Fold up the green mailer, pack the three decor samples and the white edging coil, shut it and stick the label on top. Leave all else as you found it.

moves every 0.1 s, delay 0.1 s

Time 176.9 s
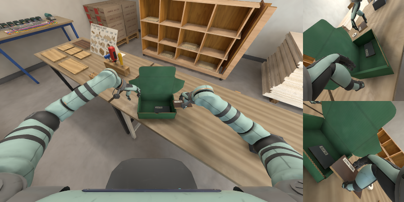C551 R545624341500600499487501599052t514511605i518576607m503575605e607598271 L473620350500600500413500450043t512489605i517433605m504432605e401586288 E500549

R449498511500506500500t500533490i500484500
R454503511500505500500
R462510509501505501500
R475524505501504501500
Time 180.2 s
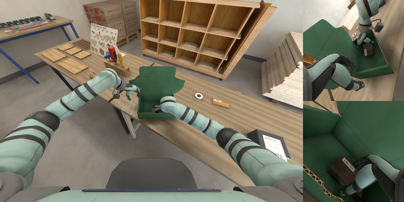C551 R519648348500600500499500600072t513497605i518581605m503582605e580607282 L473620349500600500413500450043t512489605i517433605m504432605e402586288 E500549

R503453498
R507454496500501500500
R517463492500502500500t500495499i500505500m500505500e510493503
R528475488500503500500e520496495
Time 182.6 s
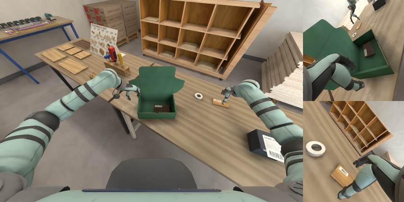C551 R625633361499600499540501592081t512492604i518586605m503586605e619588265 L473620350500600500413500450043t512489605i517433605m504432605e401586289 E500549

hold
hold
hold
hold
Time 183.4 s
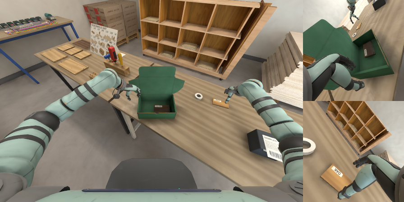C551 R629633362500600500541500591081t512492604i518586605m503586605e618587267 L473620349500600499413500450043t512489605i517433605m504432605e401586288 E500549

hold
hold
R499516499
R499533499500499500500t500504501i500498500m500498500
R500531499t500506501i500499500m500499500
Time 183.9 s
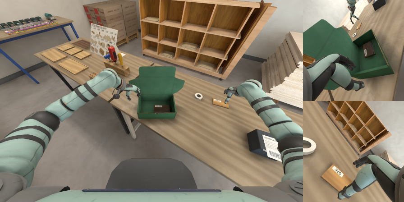C551 R629637363500600500541500591081t512492604i518586605m503586605e617588267 L473620350500600500413500450043t512489605i517433605m504432605e401586289 E500549

R499522499500499500500t500515502i500494501m500496500
R499517498t500501500i500498500m501500500
R499513498t500508501i500493501m500496500
R499507499t500494499i500501499m500499500
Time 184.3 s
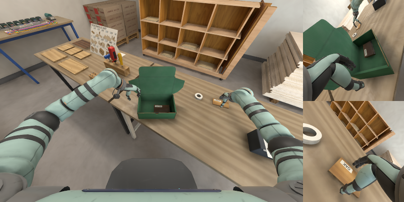C551 R629649362500600499540501592068t513502605i518582606m503584605e614592268 L473620349500600500413500450043t512489605i517433605m504432605e401586288 E500549

hold
hold
Rt500500499i500498500m500497500
R499499499500500500500t500504500i500494500m500495500
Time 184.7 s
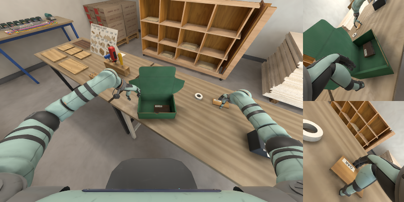C551 R629651363500600500540500592073t512497605i518582605m503583605e613593269 L473620350500600500413500450043t512489605i517433605m504432605e401586289 E500549

Rt500505500
Rt500505500i500495500m500494500
Rt500505500i500494500m500494500
Rt500505500i500494500
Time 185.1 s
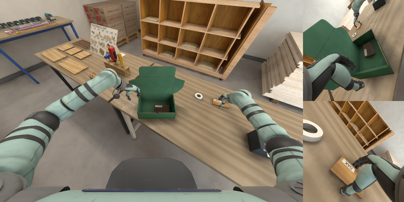C551 R629651363500600500540500592063t513502604i518576605m503579605e613593268 L473620350500600500413500450043t512489605i517433605m504432605e401586288 E500549

Rt500505500i500494500m500494500
Rt500501500i500498500m500495500
Ri500499500m500495500
Rm500495500
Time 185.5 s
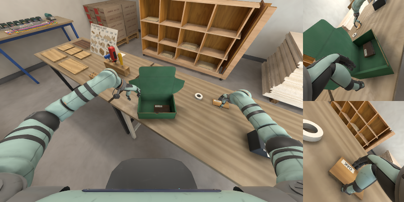C551 R629651362500600500540500592056t513505604i518573605m503574605e613593268 L473620350500600500413500450043t512489605i517433605m504432605e401586289 E500549

hold
Rt500508500i500494500m500498500
Rt501523498i499486499m500495500
Rt502535494i499478497m500490499
R500497499t503537492i499476496m500488498
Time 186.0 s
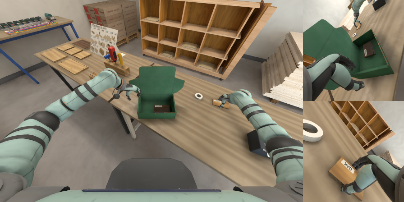C551 R629651362500600500540500592053t513506604i518571605m503573605e613593268 L473620350500600500413500450043t512489605i517433605m504432605e401586289 E500549

R500486499t503536491i500474495m500486498
R500472499t503536491
R499460499
R499455499
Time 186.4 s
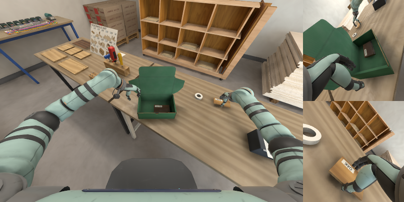C551 R629645362500600500540500592052t513507605i518571605m503572605e615591267 L473620349500600499413500450043t512489605i517433605m504432605e401586288 E500549

R499470499
R499489499
hold
hold
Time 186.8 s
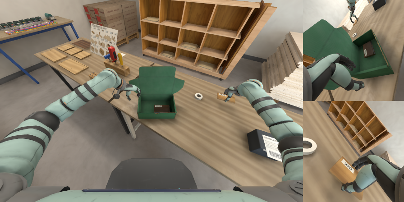C551 R629633362500600500540500592052t513507605i518571605m503572605e618587267 L473620350500600500413500450043t512489605i517433605m504432605e401586289 E500549

hold
hold
hold
R499497498
hold
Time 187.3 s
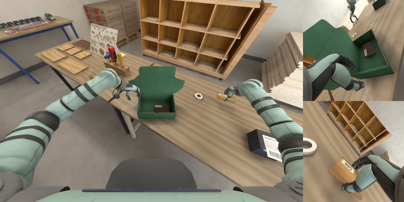C551 R629633362500600500540500592052t513507605i518571605m503572605e618587266 L473620349500600500413500450043t512489605i517433605m504432605e401586288 E500549

hold
hold
R476496495500498500500
R453493491500495500500
R446492490500494500500
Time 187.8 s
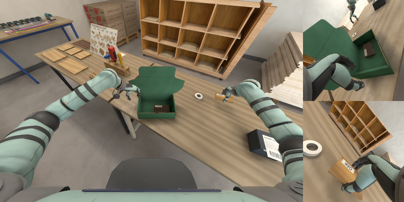C551 R619632360500600500536500593052t513507605i518571605m503572605e618589264 L473620349500600499413500450043t512489605i517433605m504432605e401586288 E500549

R445492490500494500500
R445492490500494500500
R445492490500494501500e493506505
R445492490500494501500
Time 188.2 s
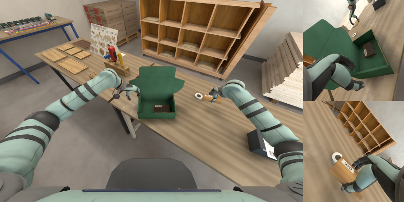C551 R595629357500600500528500596052t513507605i518571605m503572605e616592265 L473620350500600499413500450043t512489605i517433605m504432605e401586289 E500549

R445492490499494500500
R445492490499494500500
R445492490500494501500
R445492490500494501500
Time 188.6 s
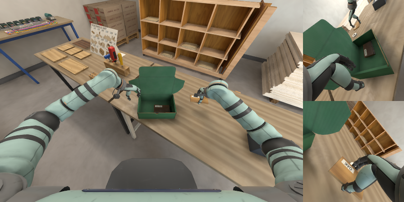C551 R571627352500600500519500598052t513507605i518571605m503572605e609597269 L473620350500600499413500450043t512489605i517433605m504432605e401586288 E500549

R446493490500494500500
R446493490500494500500
R447493491500494500500
R447493493500494501500
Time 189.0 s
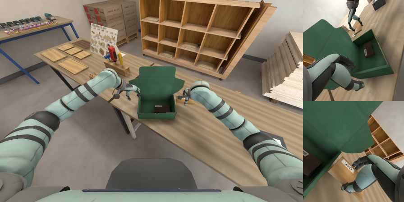C551 R547624349501600500510500599052t513507605i518571605m503572605e598601277 L473620350500600500413500450043t512489605i517433605m504432605e401586288 E500549

R446495495500494501500
R448498498500494500500
R452504500500494500500
R465517500500496501500e479502509
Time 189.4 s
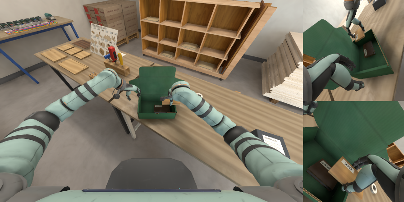C551 R527624348501600500502500600052t513507605i518571605m503572605e587603283 L473620349500600500413500450043t512489605i517433605m504432605e402586288 E500549

R479530500500498501500e490504501
R491537500e496506495
R499538499
R502531498
